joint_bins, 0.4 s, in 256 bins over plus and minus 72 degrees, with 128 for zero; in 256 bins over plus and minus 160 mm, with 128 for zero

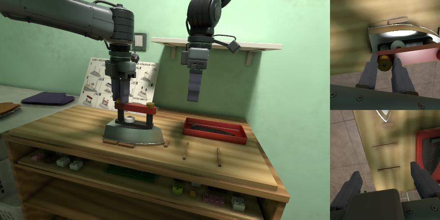R joints 58 43 -103 112 -65 -34 63, 298 -185 215, 0 0 -100, 100 3 0, 94. L joints -3 -1 -43 91 72 -87 133, 316 61 163, 0 0 -100, -32 -95 0, 29. Torso joints 730. Base. Camera -204 -221 321, 92 22 -31, 25 -97 7

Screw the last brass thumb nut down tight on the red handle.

128 128 128 128 128 128 128 255 128 129 128 129 123 128 122 0 128 128 128 128
